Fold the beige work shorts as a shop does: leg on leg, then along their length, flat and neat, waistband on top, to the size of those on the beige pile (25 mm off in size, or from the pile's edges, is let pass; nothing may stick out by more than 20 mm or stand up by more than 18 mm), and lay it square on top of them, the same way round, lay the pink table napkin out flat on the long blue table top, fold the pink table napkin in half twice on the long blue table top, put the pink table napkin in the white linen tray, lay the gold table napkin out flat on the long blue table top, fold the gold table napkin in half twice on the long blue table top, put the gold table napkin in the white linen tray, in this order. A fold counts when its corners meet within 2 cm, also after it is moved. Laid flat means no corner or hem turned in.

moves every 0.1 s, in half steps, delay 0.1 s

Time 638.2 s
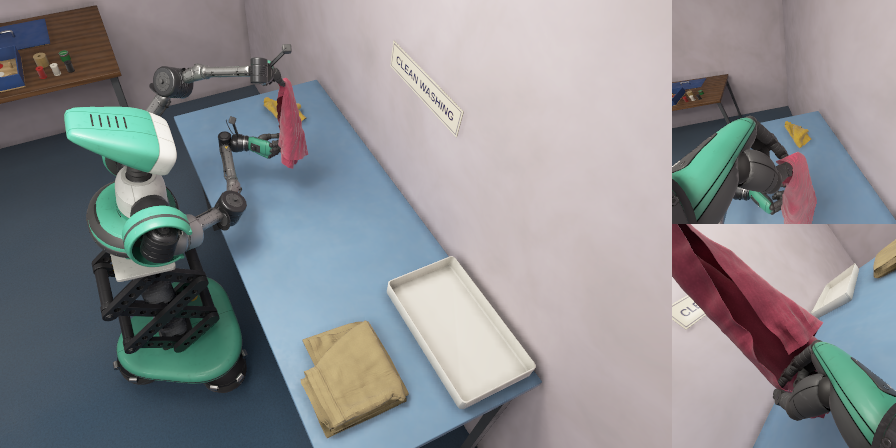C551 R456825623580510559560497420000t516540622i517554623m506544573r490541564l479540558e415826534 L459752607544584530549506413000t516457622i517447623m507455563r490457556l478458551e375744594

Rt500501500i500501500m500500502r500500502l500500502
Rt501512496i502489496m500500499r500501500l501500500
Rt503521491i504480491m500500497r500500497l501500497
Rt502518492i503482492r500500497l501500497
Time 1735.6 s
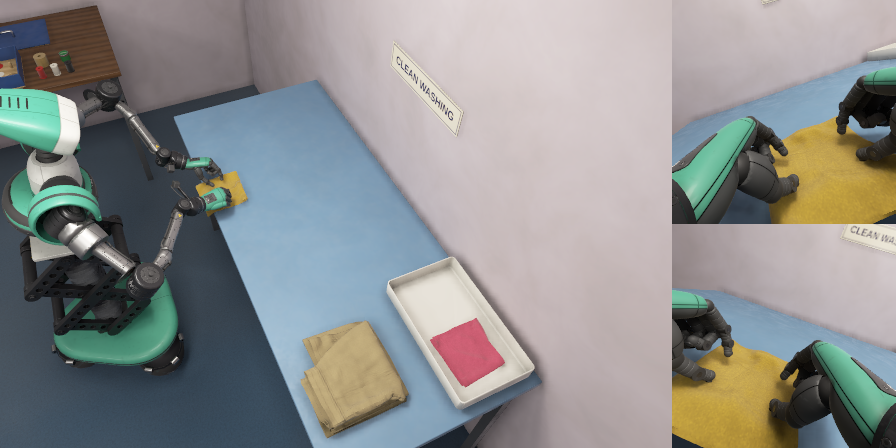C551 R396874587517584552583459538017t515525625i515569625m507544574r490540566l479539560e357837468 L385874611551583478417541461016t515475625i515431625m506456575r490460566l479461560e282811665

R500482500 L500484500502500498500t498506500
R500472500502500498500t501500500 L500474500
R492472495503500492500t501500499i500502500 L490474497503500492500t501500499i500497500
R479480487507500484500 L475480492507500484500t502498499
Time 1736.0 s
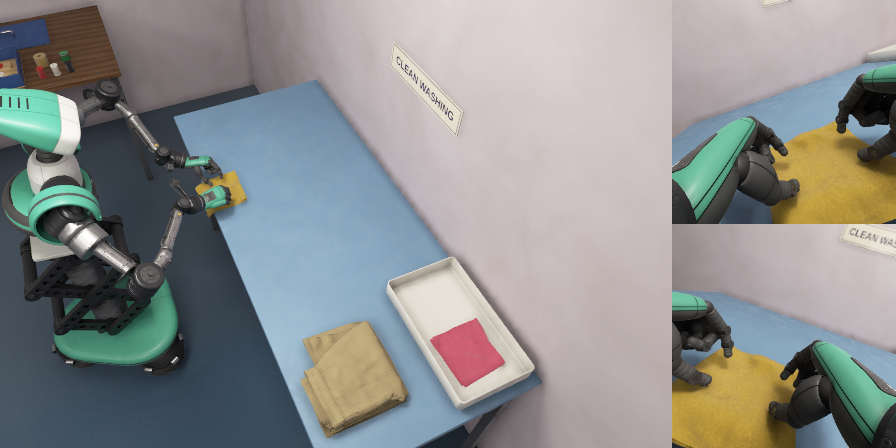C551 R396870587517583553583459538020t514522625i515569625m507544574r490540566l479539560e358836468 L385871611551583479417541462022t513481625i515431625m506456575r490460566l479461560e281810666

R465490480511498479500t500498499i500503500 L461490484511500479500t502499500i500496501e476516506
R456492477511498479500 L455492483511500479500e476516506
R456494475511500479500t500497500i500504500 L453496483509500481500t500502500i499497500e474518504
R458498475511500479500i500503500 L453500483509502479500e476522502
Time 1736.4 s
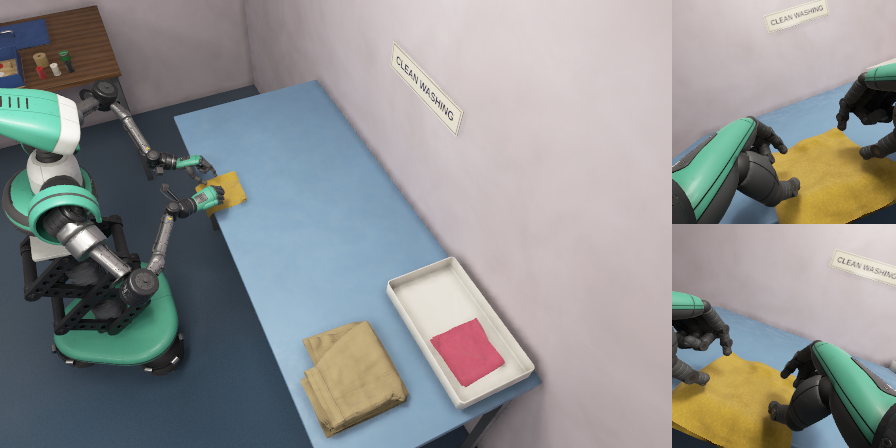C551 R390867584527577558576446536022t515521624i515572625m507544574r490540566l479539560e353838462 L378867609562577484424554465023t515480625i516427626m506456575r490460566l479461560e276813667

R460504477511500479500t501496500i500504500 L455504483511502477500t500503500i500497500
R463512480511500477500 L459510485511500477500
R467514482512500475500t500496500i500504500e471516484 L463516486511500477500t500504500i500496500
R469520480512500475500 L465520486510500475500
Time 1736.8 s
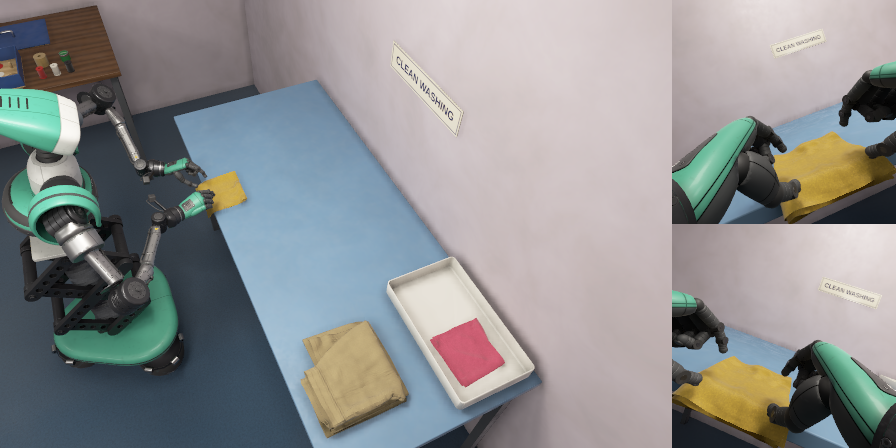C551 R382867579539567563567432531028t515517624i515576625m507544574r490540566l479539560e346841456 L369867606573567489433568469027t515482624i515424626m506456575r490460566l479461560e272818667

R471524482511500477500t500496500i500504500 L467524488512500475500t500504500i500496500
R473524486511500477500 L471526490512500475500t500503500
R479524489512500475500t500497500i500503500 L477526491511502477500t500503500i500497500
R485526491512500475500 L484526493511500477500e515528485
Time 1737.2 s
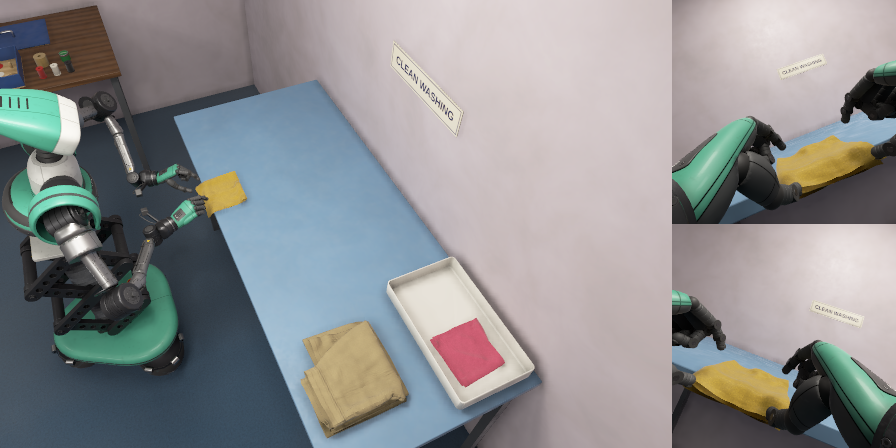C551 R376871575549555568554420525034t515513624i515581625m507544574r490540566l479539560e340845454 L363872604584554495446581476033t515486624i515420626m506456575r490460566l479461560e271825665

R490526493512500475500t500498500 L490526495510500475500t500502500i500498500
R492528495510500475500i500501500 L492530497510500475500
R494530496510500475500t500498500i500501500 L492532499511500477500t500502500i500499500
R494530496510500475500 L492530499513500477500i500499500
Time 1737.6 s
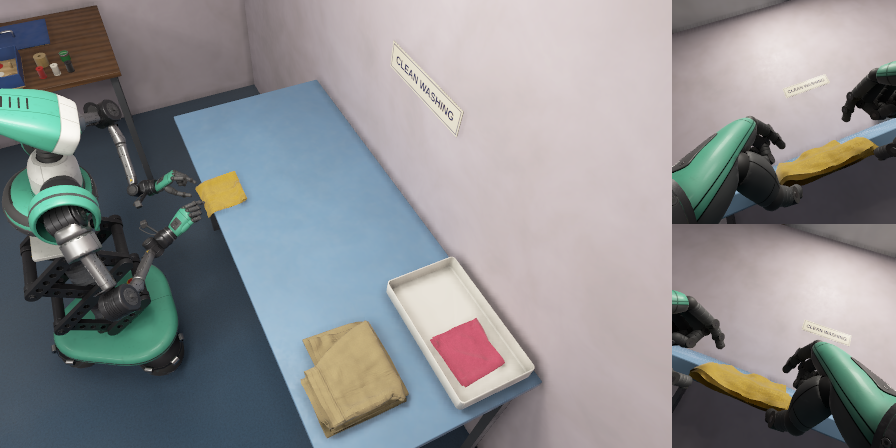C551 R374876574558539572539410518037t515511624i515582625m507544574r490540566l479539560e337849456 L360877603592539498461591482036t515488624i515417626m506456575r490460566l479461560e274832661

R496528498513500477500i500501500 L494528498512500475500i500499500
R496524498513500477500i500501500 L496524498510500475500i500499500
R498518500510500475500t500498500i500502500 L498518500511500477500t500502500i500498500
R500512500510500475500 L500510500511500477500e507528478
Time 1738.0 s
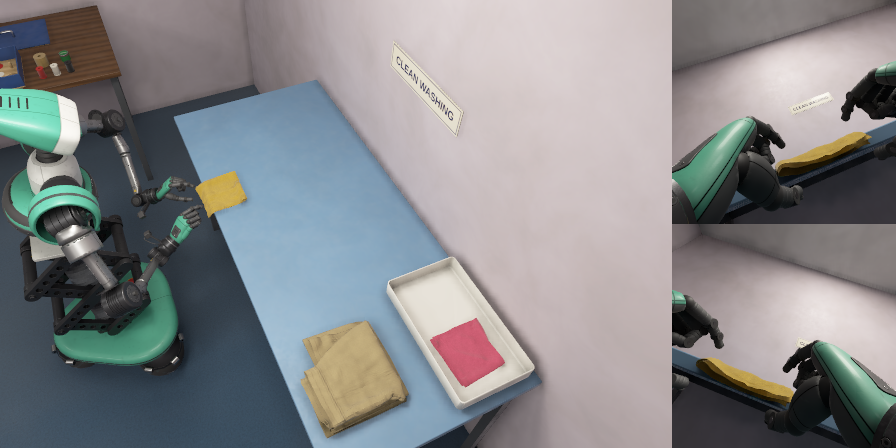C551 R373881573562524574524404511039t515510624i515583625m507544574r490540566l479539560e336854462 L359882603597524500476597489038t515490624i515417626m506456575r490460566l479461560e277839655

R504506502511500477500t500498500i500502500 L504508502511500477500t500503500i500498500e503528478
R510504503509500481500i500502500 L508506505509500479500
R512502505507500486500t500498500 L512502505507500484500i500498500
R510502505505500488500t500499500 L510502505505500490500
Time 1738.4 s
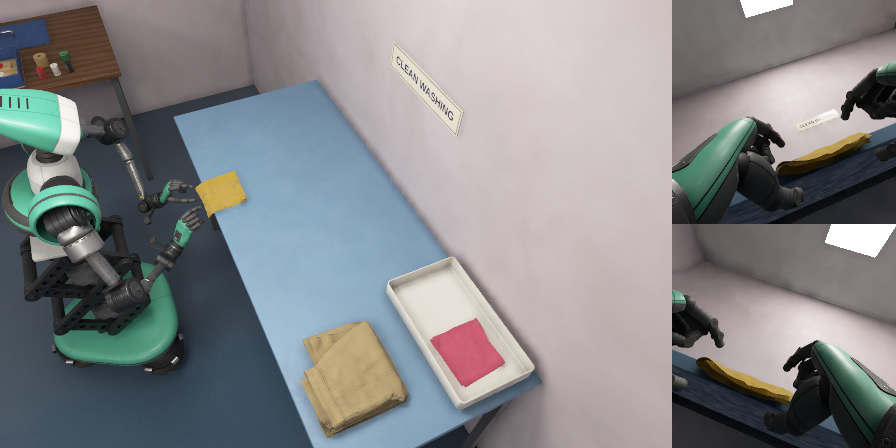C551 R373883574565507576507400503042t515508624i515585625m507544574r490540566l479539560e336857468 L360883603600507501493600497041t515492624i515415626m506456575r490460566l479461560e279845650

R506500504503500492500 L506502504504500494500i500499500
R502500502
hold
hold
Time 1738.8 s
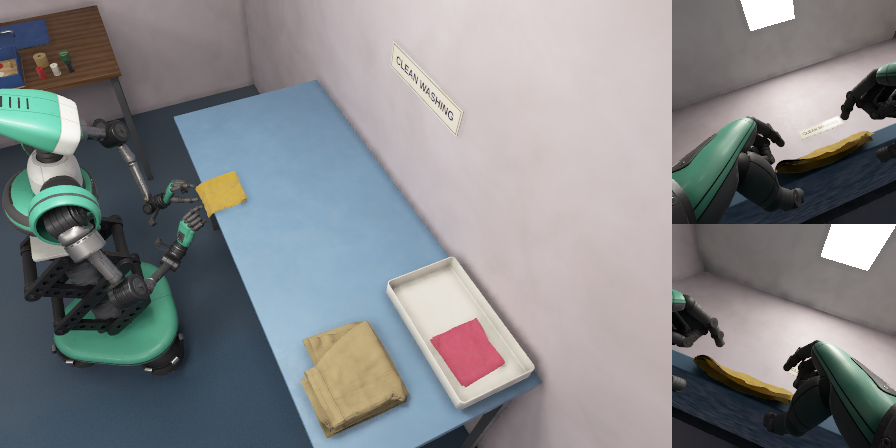C551 R375883575565500576500400500043t515507624i515586625m507544574r490540566l479539560e337858471 L362883604600500501500600500043t515493624i515413626m506456575r490460566l479461560e280846649

L502498500
R502500500
R506500502502500498500 L504500502502500498500
R508498503 L506500504502500496500
R508498505502500496500 L510498505502500496500
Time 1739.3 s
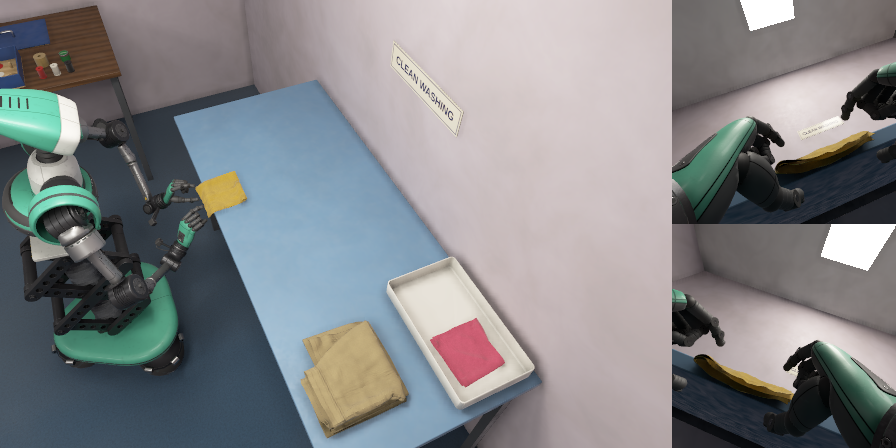C551 R376883575565499576499400500043t515507624i515586625m507544574r490540566l479539560e337859472 L362883604600499501501600501043t515493624i515413626m506456575r490460566l479461560e281846648

R508500505502502496500 L510498505502500496500
R510500505502502496500 L510498505502500496500
R510500503502500496500 L510500503502500496500
R510498503502500496500 L510498503502500496500
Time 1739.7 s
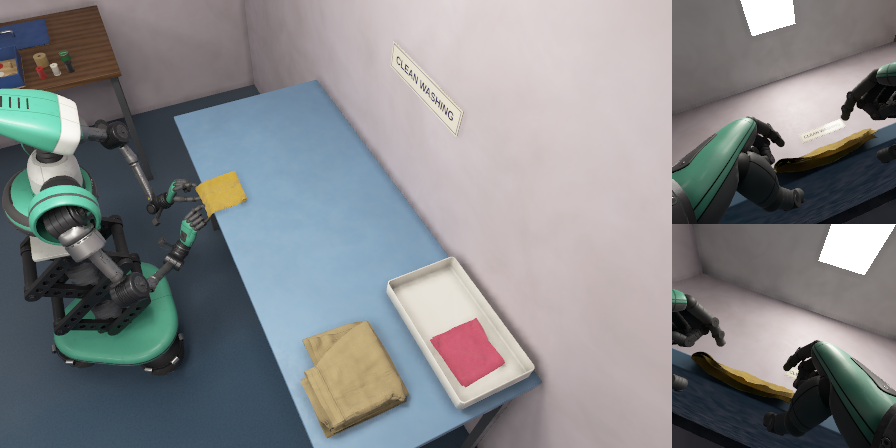C551 R378883576566496575496400498043t515507624i515586625m507544574r490540566l479539560e338859474 L364883605600496501504600502043t515493624i515413626m506456575r490460566l479461560e282847647

R510498505504500496500 L510498503504500496500
R510498505504500494500 L510498505504500494500
R510498505502500494500 L510498505502498494500
R510498503502500494500 L510498505502500494500
